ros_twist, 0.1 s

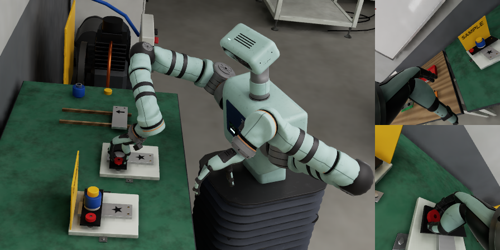R 512 -88 53, -1 0 -100, 66 -75 0, 22, tips 11 21 104, 18 56 105, 4 56 104. L 437 400 291, 0 0 -100, -100 0 0, 81, tips 13 10 103, 18 -89 104, 3 -90 105. Base. Camera 1063 1372 1121, -41 -76 -50, -91 40 13

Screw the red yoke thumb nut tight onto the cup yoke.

right_twist: {linear: {x: 0.003, y: -0.007, z: 0.001}, angular: {x: -0.02, y: 0.02, z: -0.07}}
right_gripper: {position: 0.007}
right_thumb: {thumb_x: 0.004, thumb_y: -0.023, thumb_z: 0.006}
right_index: {index_x: -0.001, index_y: 0.018, index_z: 0.007}
right_middle: {middle_x: 0.000, middle_y: 0.000, middle_z: 0.000}
left_twist: {linear: {x: 0.000, y: 0.000, z: 0.000}, angular: {x: 0.00, y: 0.00, z: 0.00}}
left_gripper: {position: 0.081}
left_thumb: {thumb_x: 0.000, thumb_y: 0.000, thumb_z: 0.000}
left_index: {index_x: 0.000, index_y: 0.000, index_z: 0.000}
left_middle: {middle_x: 0.000, middle_y: 0.000, middle_z: 0.000}
cmd_vel: {linear: {x: 0.000, y: 0.000}, angular: {z: 0.00}}
